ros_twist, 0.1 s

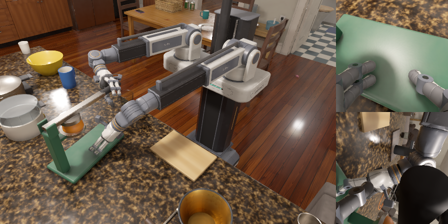R 667 -61 188, 30 90 -31, -13 36 92, 54, tips 0 -36 145, 12 34 148, -12 36 148. L 801 -26 38, 41 -51 -76, -85 -52 -11, 48, tips 0 33 145, 12 -32 147, -12 -31 147. Camera 1118 632 750, -59 -52 -62, -67 74 2

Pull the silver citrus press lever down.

right_twist: {linear: {x: -0.001, y: 0.001, z: 0.025}, angular: {x: -0.02, y: 0.10, z: 0.02}}
right_gripper: {position: 0.075}
right_thumb: {thumb_x: 0.000, thumb_y: 0.000, thumb_z: 0.000}
right_index: {index_x: 0.000, index_y: -0.047, index_z: 0.016}
right_middle: {middle_x: 0.000, middle_y: -0.024, middle_z: 0.003}
left_twist: {linear: {x: 0.000, y: 0.000, z: 0.000}, angular: {x: 0.00, y: 0.00, z: 0.00}}
left_gripper: {position: 0.056}
left_thumb: {thumb_x: 0.000, thumb_y: 0.000, thumb_z: 0.000}
left_index: {index_x: 0.000, index_y: 0.000, index_z: 0.000}
left_middle: {middle_x: 0.000, middle_y: 0.000, middle_z: 0.000}
